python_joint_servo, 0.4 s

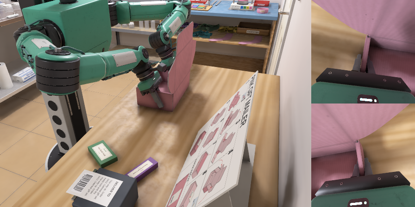R joints 97 36 -108 126 -121 76 -85, 524 -110 29, 46 1 -89, 2 -100 0, 9. L joints 90 37 -100 127 57 -87 93, 515 126 27, 45 8 -89, 3 -100 -7, 14. Torso joints 510. Base. Camera 858 -884 567, -36 76 -54, 91 41 -3
right.servo_j([1.700, 0.632, -1.880, 2.199, -2.118, 1.329, -1.486])
right.gripper.move(0.009)
left.servo_j([1.570, 0.648, -1.743, 2.209, 1.002, -1.525, 1.628])
left.gripper.move(0.014)
torso.move(0.510)
base.move(0.000, 0.000, 0.000)

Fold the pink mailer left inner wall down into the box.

right.servo_j([1.701, 0.632, -1.880, 2.198, -2.122, 1.327, -1.485])
left.servo_j([1.546, 0.629, -1.797, 2.196, 0.923, -1.514, 1.657])
left.gripper.move(0.010)
torso.move(0.508)
